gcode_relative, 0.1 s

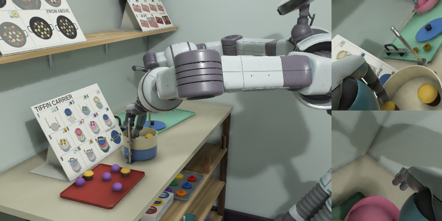R 842 -585 95, -1 -8 -100, -2 -100 8, 119, tips 22 -37 138, 30 151 138, 6 152 139. L 753 89 102, 25 -2 -97, -66 73 -19, 12, tips 22 -35 153, 23 -80 154, 9 -56 79. Base. Camera 280 1416 635, 23 -93 -29, -97 -24 1

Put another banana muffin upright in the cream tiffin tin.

T2 G91 G1 X-0.7 Y0.1 Z-4.8 A0.0 B0.0 C0.0 S0.4
T2 M100 (thumb) 0.0 1.4 0.7
